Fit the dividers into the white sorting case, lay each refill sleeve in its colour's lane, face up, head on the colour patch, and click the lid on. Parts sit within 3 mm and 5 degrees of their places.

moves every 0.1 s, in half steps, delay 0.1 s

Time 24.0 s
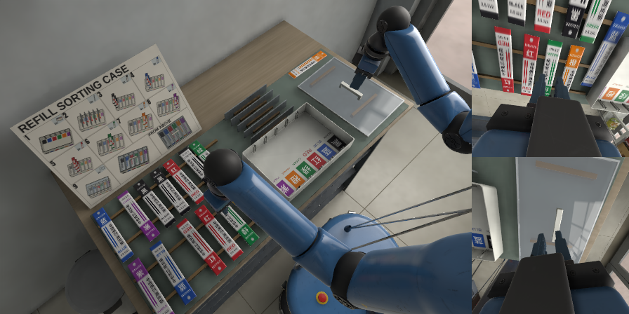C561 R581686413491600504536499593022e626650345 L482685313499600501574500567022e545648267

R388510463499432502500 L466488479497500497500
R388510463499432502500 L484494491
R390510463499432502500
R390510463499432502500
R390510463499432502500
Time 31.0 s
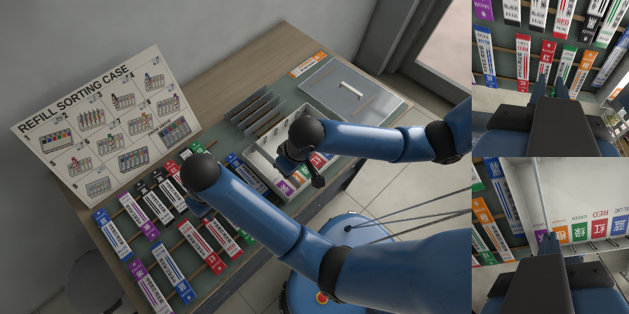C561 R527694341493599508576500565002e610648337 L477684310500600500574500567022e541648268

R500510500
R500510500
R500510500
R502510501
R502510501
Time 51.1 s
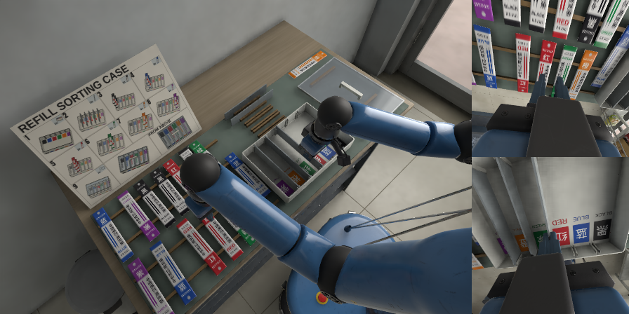C561 R545696356493599508576500565002e627650338 L477684310500600500574500567022e541648268

R500510500
R500510500
R500508500
R500504500
hold
hold
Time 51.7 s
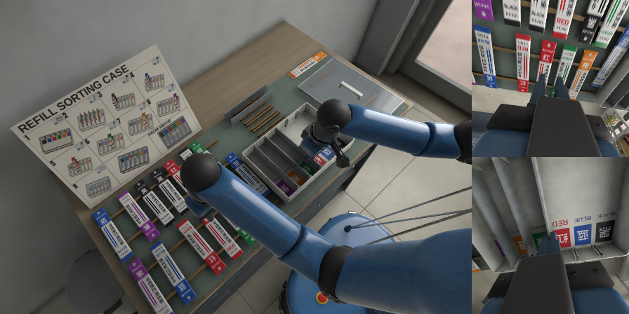C561 R545698356493599508576500565002e627650338 L477684310500600500574500567022e541648268

R500500500
hold
hold
hold
R500500500500500500516
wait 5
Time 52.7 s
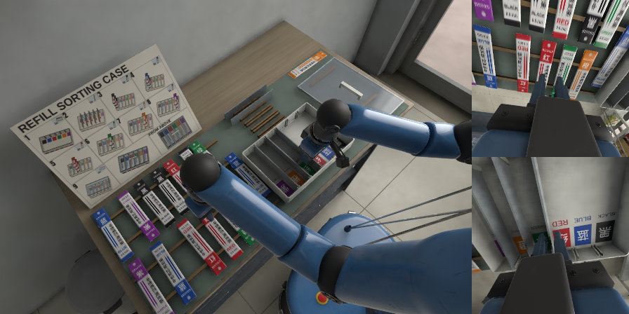C561 R545698356493599508576500565018e627650338 L477684310500600500574500567022e541648268

R500492500
R500476500
R498466506500496500504
R492466518500486500500
R480472537501472498500
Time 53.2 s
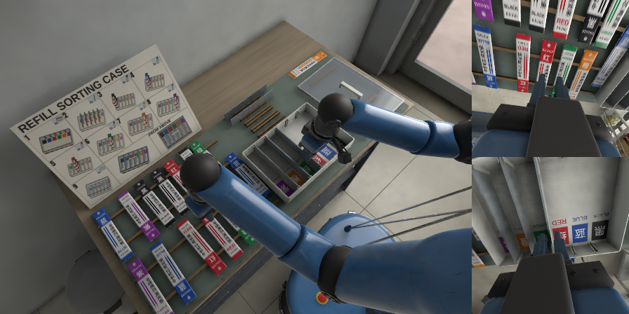C561 R544692358492599507572500569018e625650338 L477683310500600500574500567022e541648268

R468486560501454498500
R457498580500438500500
R450502596500428500500
R447500603502420501500
R444500604502418501500
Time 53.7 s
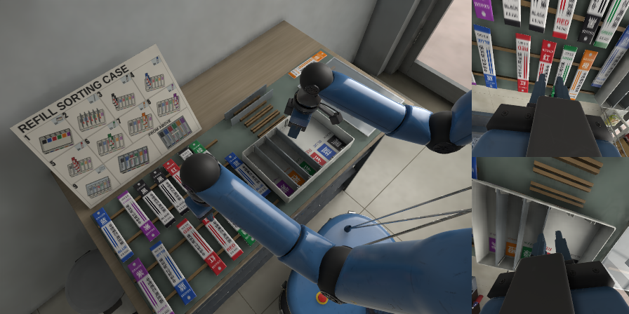C561 R530691383490599501513500599022e609647347 L477684310500600500574500567022e541648268

R446500605502418501500
R446500605502418501500
R449500598500424500500
R457498586502434501500
R464498567502446501500
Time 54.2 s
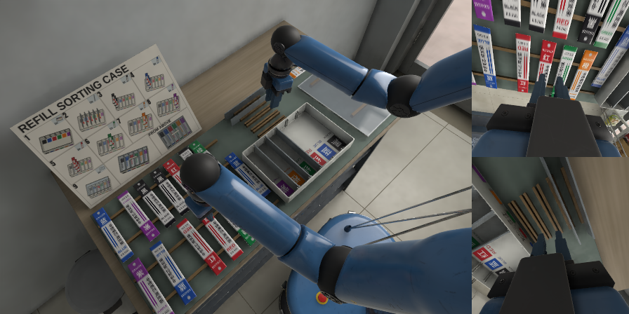C561 R518691408491599494450500587022e589635366 L477684310500600500574500567022e541648268

R477498544502464501500
R487498525502480501500
hold
R499498502502498501500
R500500500
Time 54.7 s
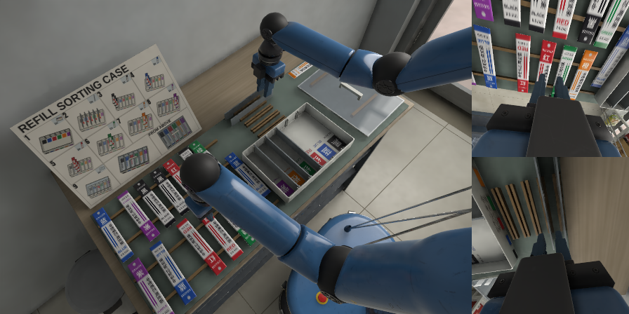C561 R514691415492599493435500576022e584630372 L477684310500600500574500567022e541648268

hold
hold
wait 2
R492516492
R486532487
R489536491
